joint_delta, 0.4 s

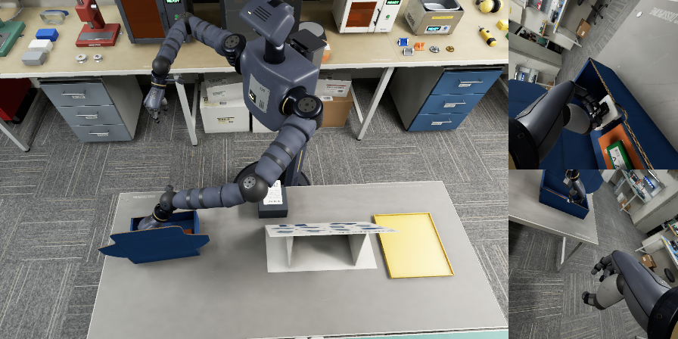R joints 70 83 -73 128 75 -54 19, 446 -281 183, 0 0 -100, 87 50 0, 25, tips 15 19 124, 15 75 126, 6 44 74, -10 40 66, -21 39 60. L joints 77 21 -99 60 52 -42 25, 728 141 41, 15 27 -95, -88 47 0, 16, tips 16 -31 125, 24 -63 126, 7 -60 125, -10 -43 56, -22 -42 50. Torso joints 700. Base. Camera 668 736 1186, -32 -45 -83, -81 58 0

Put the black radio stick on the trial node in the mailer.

R500500500500500500500499t500500500m500501499r500500500l499500499 L501501501499506498494516t500510500i499490500m500489501r500502502l500501502 B500500500
